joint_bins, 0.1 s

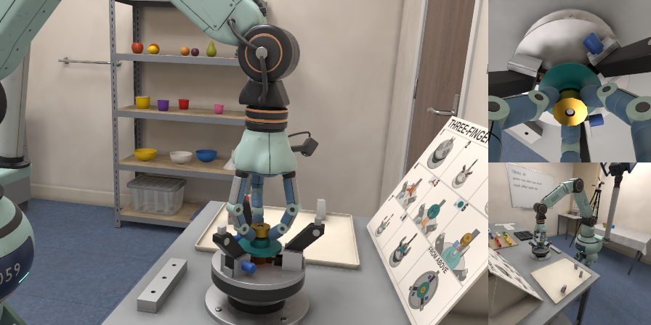R joints 4 26 93 1 52 67, 507 -37 123, 0 0 -100, 31 -95 0, 22, tips 0 -19 146, 17 9 146, -16 11 146. Torso joints 230. Base. Camera 595 -646 372, -18 95 -24, 98 20 4

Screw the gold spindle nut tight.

128 128 128 128 128 131 14 128 128 128 128 128 128 128 128 128 128 128 128 128
